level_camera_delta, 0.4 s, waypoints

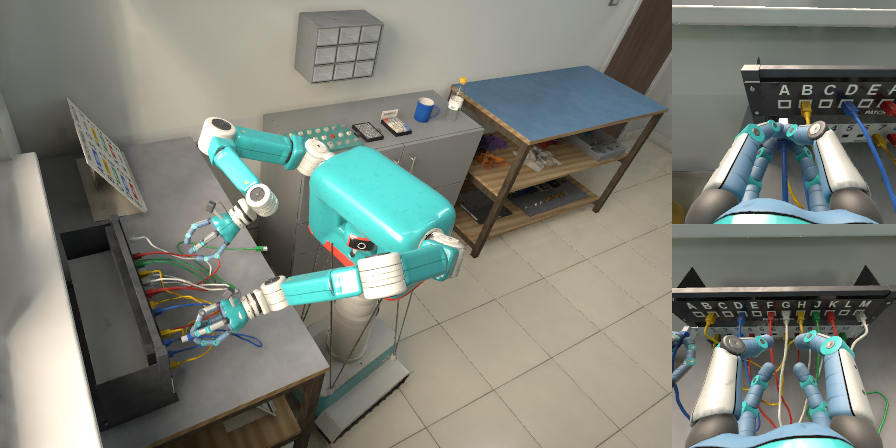R -234 921 895, -74 53 -42, -2 61 80, 36, tips 0 -24 123, 25 0 123, 0 25 124, -24 0 123. L -192 988 686, -85 26 -45, -49 -69 53, 7, tips 0 5 120, 4 0 121, 0 -15 122, -15 0 122. Base. Camera 1164, 10 66 75, 99 -14 0

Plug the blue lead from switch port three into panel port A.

R500500500500500500501t500500500i500500500m500500500r501500500 L489505493501502501493t500480484i469500470m500534473r535500471 B500500501
